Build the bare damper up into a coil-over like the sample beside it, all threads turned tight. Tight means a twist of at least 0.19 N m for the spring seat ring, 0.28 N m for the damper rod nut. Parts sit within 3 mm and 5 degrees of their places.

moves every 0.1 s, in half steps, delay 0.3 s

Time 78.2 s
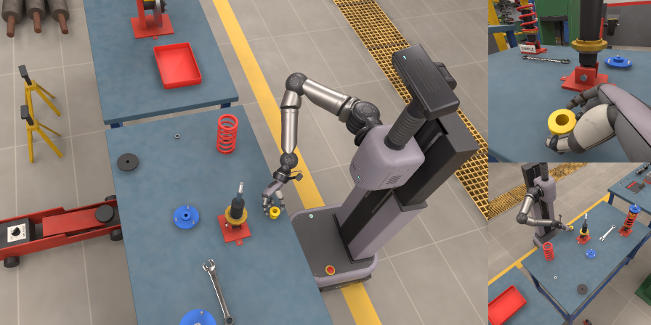C556 R555826414524564427405500468031t513509605i513569605m505537563r492534556e571760517

Rt500504500i500495500
Rt500504500i500494500
Rt500500499i500498500
Rt500506499i500494499m500500499r500500499
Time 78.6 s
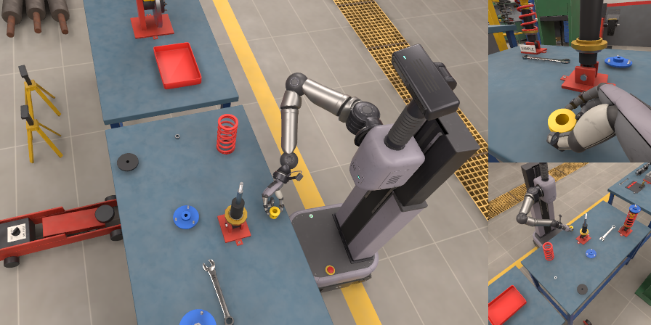C556 R555826414524564427405500468023t513513605i513563606m505537563r492534556e571761517

Rt500512498i501489497m500500497r500500497
Rt501515497i502486496
Rm500500497
Rt502516497i502486497m500500497r500500498
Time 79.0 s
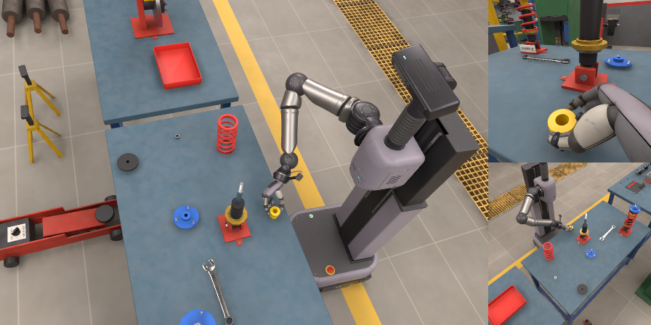C556 R555826414524564427405500468022t513514604i513560605m505537561r492534555e571761517

Rr500500498
Rm500500497r500500498
Rr500500498
hold
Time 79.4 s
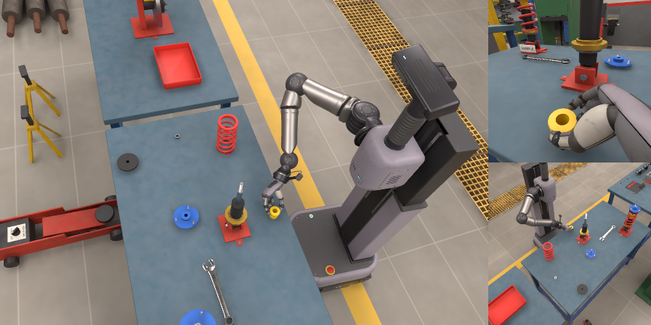C556 R555826414524564427405500468020t513515604i513560605m505537558r492534552e571761517

R502496499i501485496m500500498r500500498
R502492499
R501482497
R498470496500502500500m500501498r500501498
R496454491500506500500
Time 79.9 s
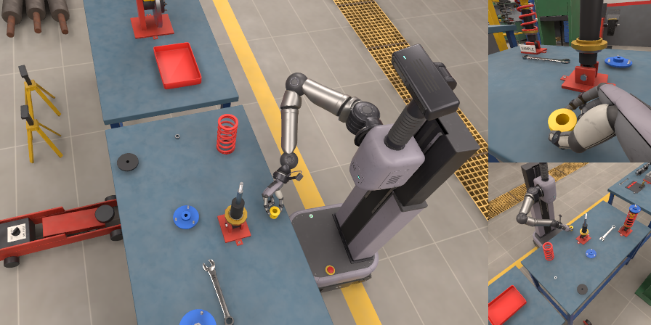C556 R555825414524564427405500468020t513516604i512560605m505537555r492534549e571760517

R491436482500510500500
R484420472500516500500e487446482
R479406461502522499500r500501499e481436471
R473398455502530499500
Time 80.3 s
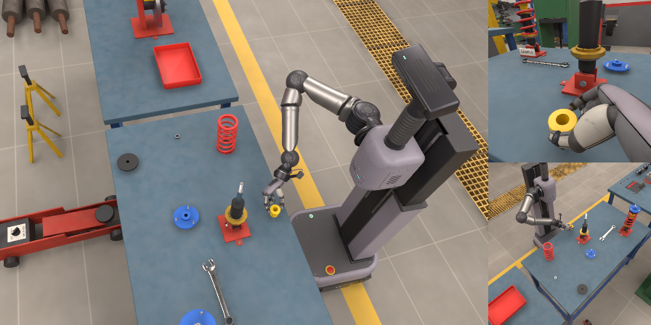C556 R554819413522564426404500471021t513515604i512560605m505538553r492535547e571755517

R469392446501534502500
R467388447501536502500
R467386452500536500500
R469382464500534500500t500514497
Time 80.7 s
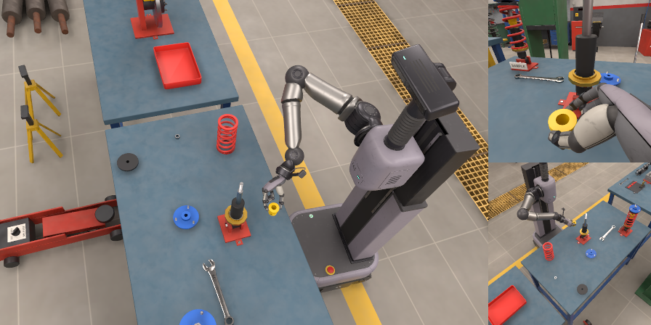C556 R550803406511564424401501486021t513515604i512560605m505538553r492536547e567744510

R471380477500530500500e514420469
R473376491500524500500e528424488
R478372504500520500500e538430505
R480370514500518500500e546436515
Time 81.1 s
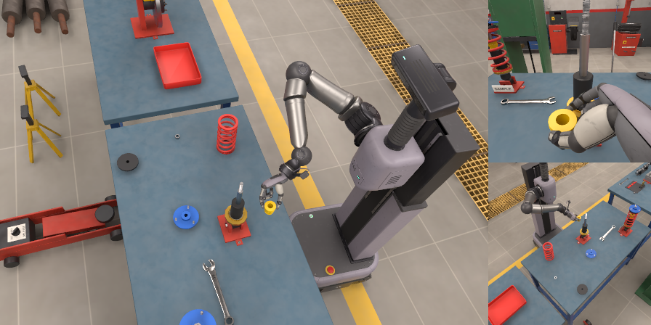C556 R543783399496564424400500505021t513515604i512560605m505538553r492536547e566730501

R481368521500516500500
R479372521500516500500
R478374520500516500500
R471386514500518500500
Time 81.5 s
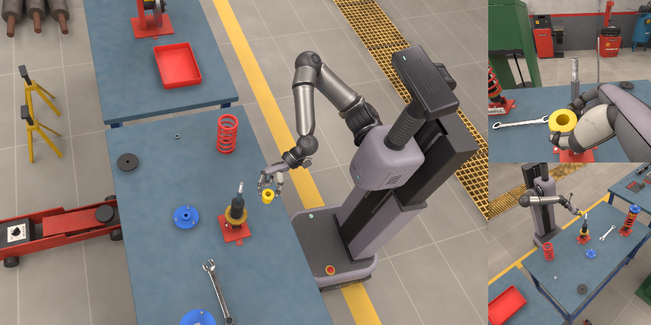C556 R540765400488564424401500516021t512515604i512560605m505538553r492536547e571721502

R461404506500520500500
R449430496500522500500
R438454488500524500500
R436474483501524502500
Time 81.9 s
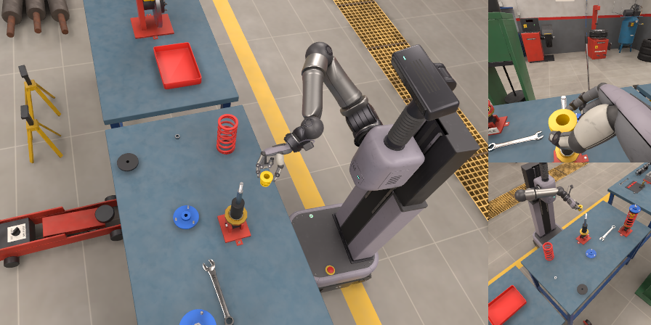C556 R534743404480564426404501526021t512515604i512560605m505538553r492536547e579712504

R437494480501522502500
R448504481501518502500
R461508484500514500500
R477506489
